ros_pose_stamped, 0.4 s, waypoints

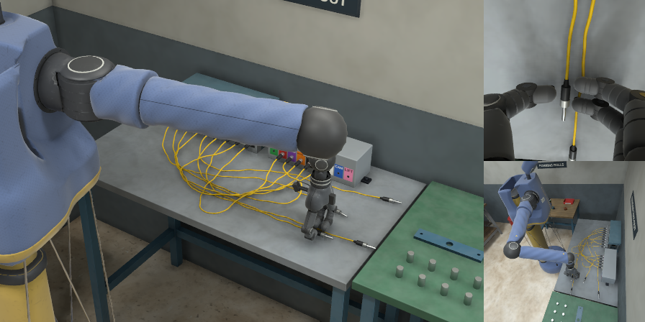R 487 -700 12, -1 1 -100, 99 -14 -1, 21, tips 0 -22 159, 15 22 160, -15 22 160. Base. Camera -1208 -1220 1414, 76 35 -55, 41 -91 0
pose: {position: {x: 0.4871, y: -0.7001, z: 0.0124}, orientation: {x: -0.755, y: -0.656, z: 0.003, w: 0.006}}
gripper: {position: 0.0213}
thumb: {thumb_x: 0.0000, thumb_y: -0.0222, thumb_z: 0.1585}
index: {index_x: 0.0152, index_y: 0.0217, index_z: 0.1604}
middle: {middle_x: -0.0152, middle_y: 0.0215, middle_z: 0.1598}
base: {forward: 0.0000, left: 0.0000, turn_left: 0.000}

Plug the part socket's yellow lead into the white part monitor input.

pose: {position: {x: 0.4822, y: -0.6992, z: 0.0042}, orientation: {x: -0.754, y: -0.656, z: 0.003, w: 0.006}}
gripper: {position: 0.0156}
thumb: {thumb_x: 0.0000, thumb_y: -0.0199, thumb_z: 0.1587}
index: {index_x: 0.0152, index_y: 0.0187, index_z: 0.1604}
middle: {middle_x: -0.0152, middle_y: 0.0188, middle_z: 0.1598}
base: {forward: 0.0000, left: 0.0000, turn_left: -0.001}
